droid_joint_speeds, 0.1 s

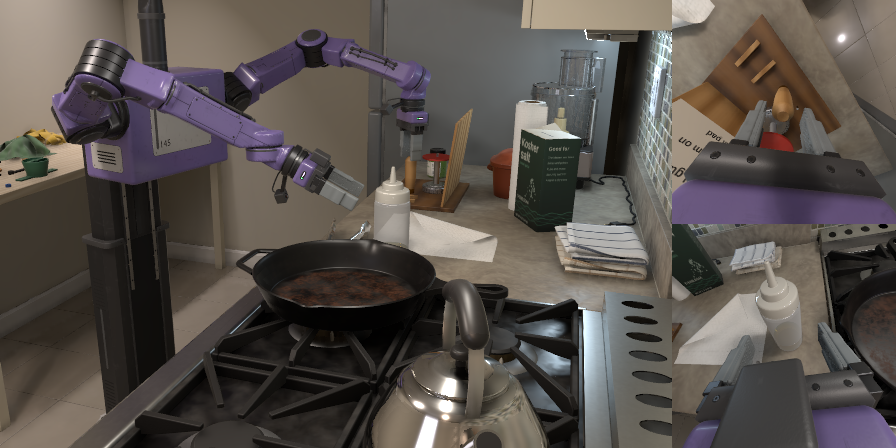R joints 121 27 47 103 20 34 -85, 655 -48 1060, 80 37 -47, 41 -91 -1, 92. L joints 143 57 22 83 -34 -91 86, 520 478 1037, 0 0 -100, -81 59 0, 49. Torso joints 780. Base. Camera 1352 -1196 1428, -52 80 -31, 84 54 0

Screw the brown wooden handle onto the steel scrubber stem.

[0.03, 0.01, -0.01, 0.02, 0.02, 0.00, -0.01, 0.02, -0.25, 0.07, 0.02, 0.07, -0.24, 0.33, -0.07, 0.48, -0.008, 0.000, 0.000, 0.00]
